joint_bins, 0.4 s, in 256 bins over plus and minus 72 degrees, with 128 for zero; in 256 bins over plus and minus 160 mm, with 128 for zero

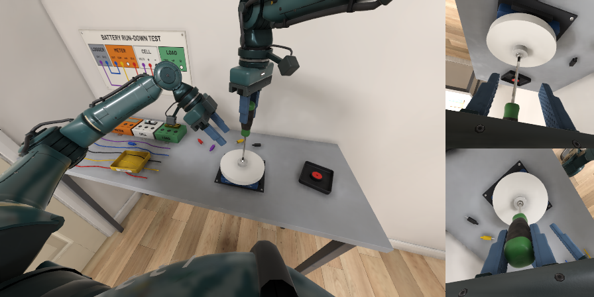R joints 137 -9 -133 64 -26 80 163, 476 44 1052, 0 -1 -100, -90 44 0, 29. L joints 72 47 -55 103 104 -79 -33, 470 110 982, 6 -65 -76, 100 8 1, 56. Torso joints 306. Base. Camera 111 21 1243, 74 19 -65, 25 -97 0

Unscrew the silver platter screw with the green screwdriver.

119 135 146 129 108 134 50 0 128 128 128 128 128 128 128 129 128 128 128 128
